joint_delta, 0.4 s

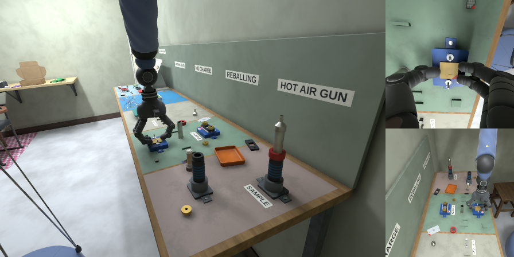R joints 98 29 -125 110 -58 -3 -6, 675 -129 22, -1 1 -100, -99 11 1, 34, tips 0 -31 159, 15 26 160, -15 26 160. Torso joints 752. Base. Camera 465 -853 383, 43 81 -39, 87 -49 -6

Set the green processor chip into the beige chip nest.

R500500500500500499501511t500496500i500507500m500507500 B500500500
